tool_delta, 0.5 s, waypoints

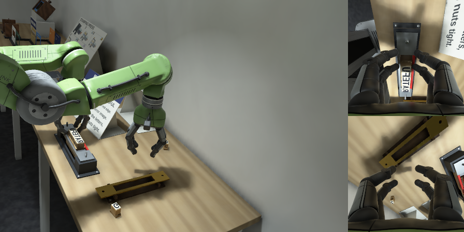R -4 489 767, 0 100 0, -100 0 1, 39, tips 18 -28 147, 18 28 147, -18 28 146, -18 -28 147. L -267 532 895, 0 100 0, 83 0 55, 32, tips 18 24 146, 18 -24 147, -18 -23 146, -18 23 147. Base. Camera 600, 8 43 90, 98 -18 0

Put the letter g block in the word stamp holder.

Rt500500500i500500500m500500500r500500500 L500499437500500451508t500504500i500496500m500495500r500505500 B500500500
